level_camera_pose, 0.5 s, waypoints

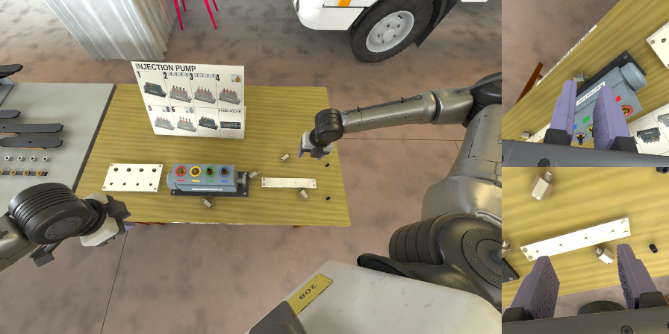R 220 611 305, -1 100 0, 99 1 -14, 59. L -318 471 43, 0 100 0, -56 0 83, 20. Base. Camera 791, 0 93 38, 100 0 0
R555653326499600500599501486059 L420618261500600500444500583020 B500500500

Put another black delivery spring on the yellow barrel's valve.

R585674331499600500599501486059
